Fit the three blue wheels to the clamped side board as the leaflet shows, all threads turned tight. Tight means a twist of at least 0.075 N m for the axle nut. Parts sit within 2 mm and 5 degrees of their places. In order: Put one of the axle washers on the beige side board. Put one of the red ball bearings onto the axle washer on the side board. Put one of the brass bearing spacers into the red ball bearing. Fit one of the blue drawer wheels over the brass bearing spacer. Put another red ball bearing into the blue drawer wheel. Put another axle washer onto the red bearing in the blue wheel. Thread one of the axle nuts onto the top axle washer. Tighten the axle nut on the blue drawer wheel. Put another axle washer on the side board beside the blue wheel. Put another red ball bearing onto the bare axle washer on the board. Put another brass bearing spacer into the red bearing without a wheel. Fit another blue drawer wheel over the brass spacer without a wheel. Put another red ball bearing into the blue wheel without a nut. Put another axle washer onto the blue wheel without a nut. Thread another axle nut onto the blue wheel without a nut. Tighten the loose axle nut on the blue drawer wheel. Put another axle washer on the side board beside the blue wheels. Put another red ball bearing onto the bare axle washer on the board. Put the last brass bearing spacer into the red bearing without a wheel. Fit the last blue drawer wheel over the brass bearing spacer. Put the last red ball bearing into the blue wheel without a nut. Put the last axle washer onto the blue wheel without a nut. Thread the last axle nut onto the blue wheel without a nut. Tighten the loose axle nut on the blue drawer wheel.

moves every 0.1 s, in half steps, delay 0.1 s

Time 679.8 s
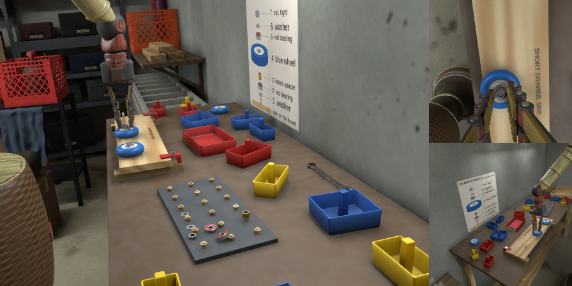C518 R421572544499600499595501531020e376431484

R499496498502390499500
R500496496500392500500
R498496496500392500500
R499498498500390500500
R499498498500390500500
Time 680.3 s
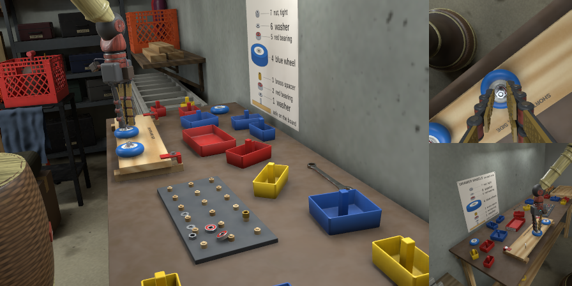C518 R421572544500600499525501597020e375431483

R499496498500392500500
R498496496500392500500
R500496496500392500500
R501498497500390500500
R499496498500390500500
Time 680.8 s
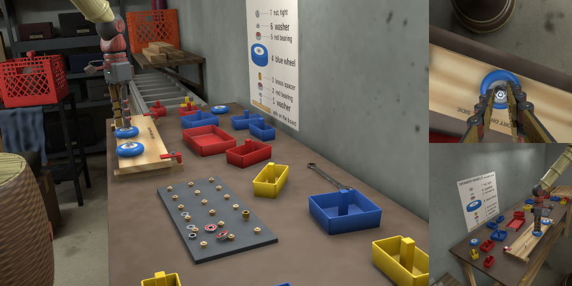C518 R421573544499600499432500573020e375431483

R499496498500392500500
R498496496500392500500
R498498496500390500500
R499496498500390500500
R499496498500392500500
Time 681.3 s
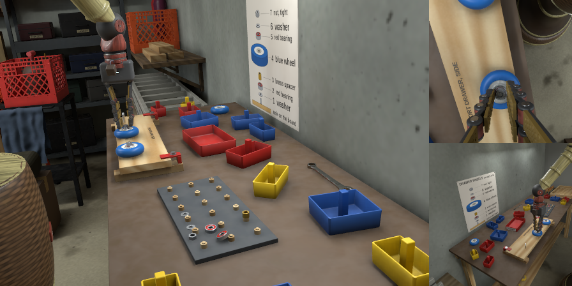C518 R421573544499600499402499481020e375431484

R499496498500392500500
R498498496500392500500
R498496496500390500500
R498496496500390500500
R499496498501398502500
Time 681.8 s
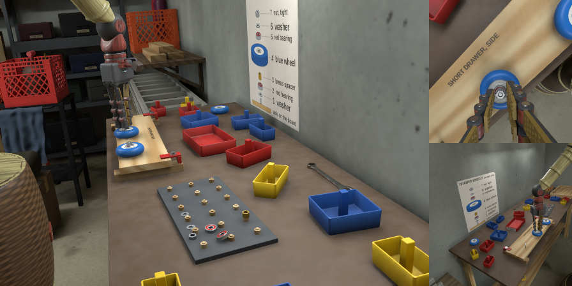C518 R421573544499600499464499407020e375431484

R499498498501436502500
hold
hold
R500496496502500499500
hold
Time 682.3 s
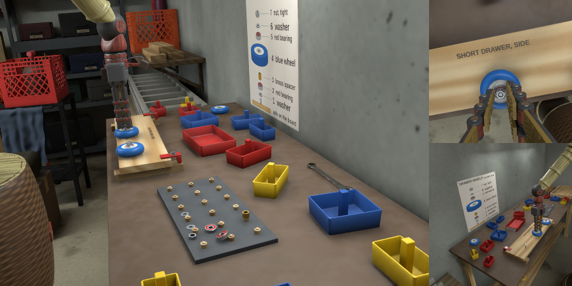C518 R421573544499600499511499401020e376431484

hold
R499496498500502500488
hold
R499496498500502500500
R498496496500510500500
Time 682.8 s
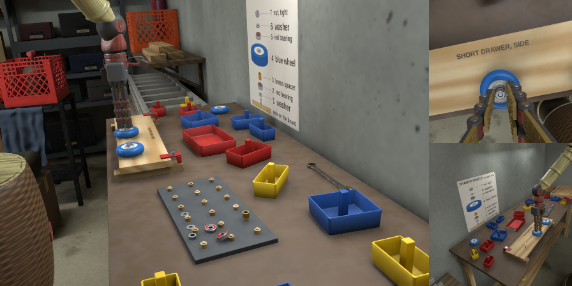C518 R421573544499600499511500401020e376431484

R498496496500546500500
R499498498500586500500
R500498496500606500500
R498498496500608500500
R498498496500608500500
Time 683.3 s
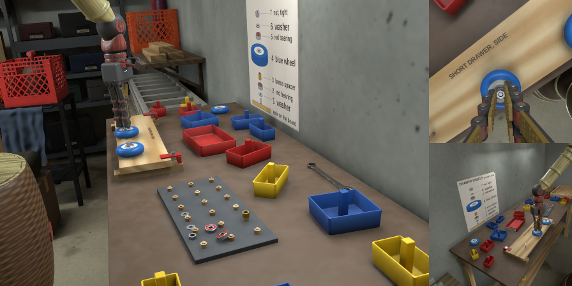C518 R421573544499600500459499409012e376431483

R498498496500608500500
R498498496500610500500
R498498496498610501500
R498498496498608501500
R498498496500608500500
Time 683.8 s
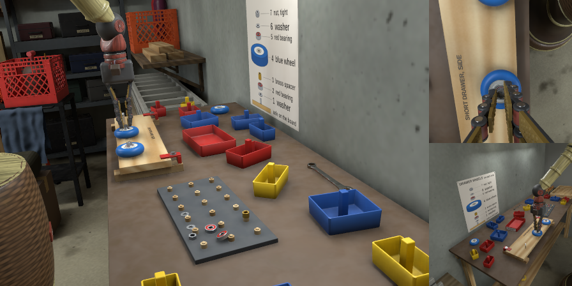C518 R421573544500600499401499486011e375431484

R498498496500608500500
R498498496500610500500
R498498496500610500500
R499498498500608500500
R499498498500608500500
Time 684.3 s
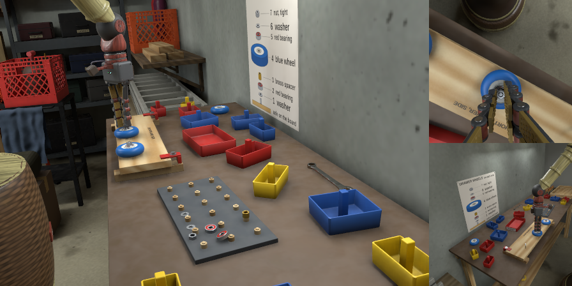C518 R421573544499600499435500576011e375431484

R499498498502610499500
R499498498502610499500
R499498498500608500500
R499498498500608500500
R499498498500608500500
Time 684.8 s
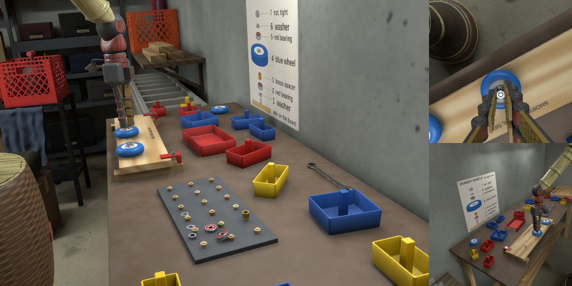C518 R421573544499600499529501596011e376431484

R499498498500610500500
R499498498500610500500
R499498498501608497500
R501498497499608498500
R501498497500608500500
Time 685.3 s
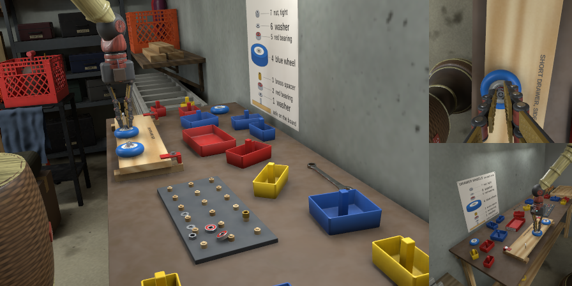C518 R421573544499600499596501527011e376431484

R501498497500602500500
R501496497502564499500
R501496497502524499500
hold
hold
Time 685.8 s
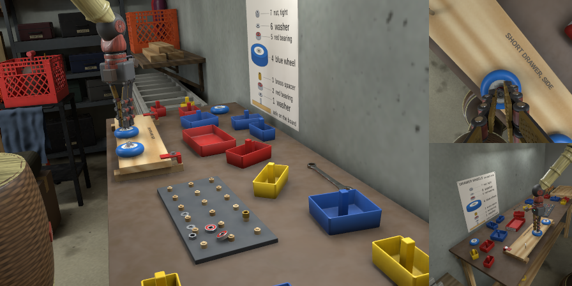C518 R421573544499600500591501459011e376431484

R501496497499498498510
R501496497499498498509
hold
R501496497500490500500
R501496497500454500500
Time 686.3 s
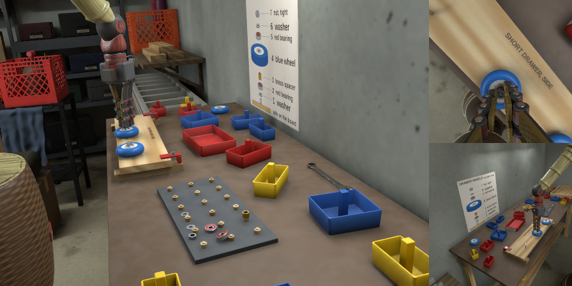C518 R421573544499600499591500459011e376431484

R498496496500416500500
R498498496502396499500
R498496496502392499500
R499496498500392500500
R499496498500390500500
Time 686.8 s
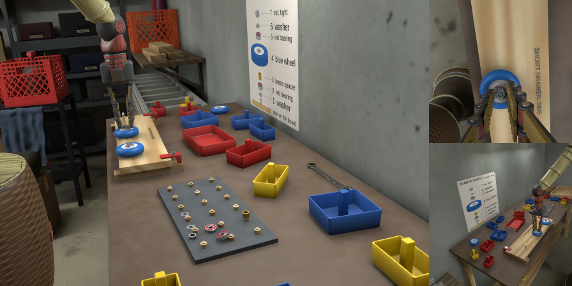C518 R421573544499600499596501530020e375431484

R499498498500390500500
R498496496500392500500
R498496496500392500500
R499496498500390500500
R499498498500390500500
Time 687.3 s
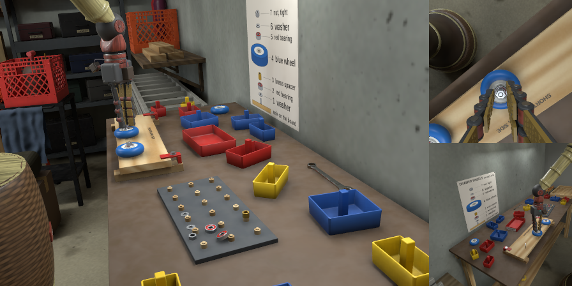C518 R421573544500600499526501597020e375431484

R499498498500392500500
R500496496500392500500
R500496496500390500500
R499496498500390500500
R499496498500392500500
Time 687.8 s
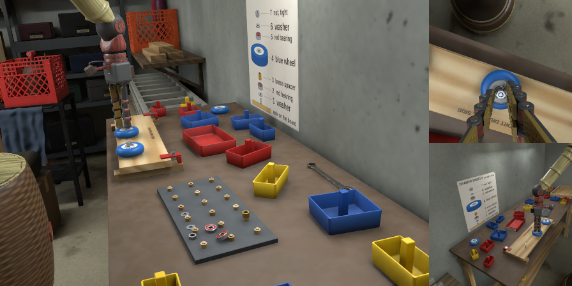C518 R421573544500600499432500573020e375431484

R499496498500392500500
R499496498500392500500
R499498498500390500500
R498498496500390500500
R498496496500392500500
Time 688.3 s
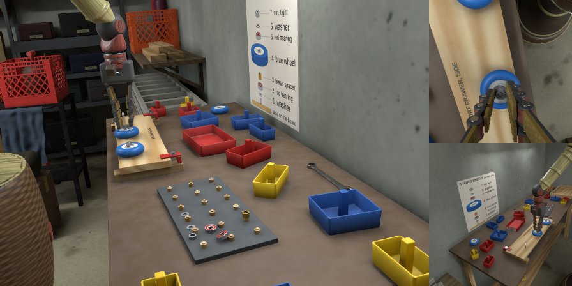C518 R421573544499600499402499482020e376431484

R499496498500392500500
R499496498500390500500
R498498496500390500500
R500496496500392500500
R501496497500400500500
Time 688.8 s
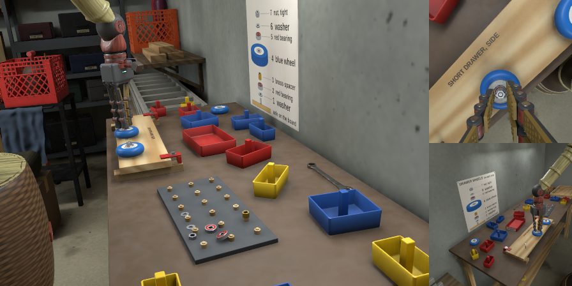C518 R421573544499600499463499407020e376431484

R499496498500436500500
R498498496500476500500
R498496496
hold
R499496498
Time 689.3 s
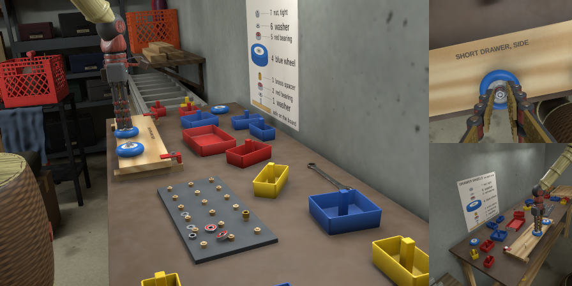C518 R421573544500600499511499401020e376431484

hold
R499498498500500500488
hold
R498496496502502499500
hold
R498496496500526500500
R499496498500568500500
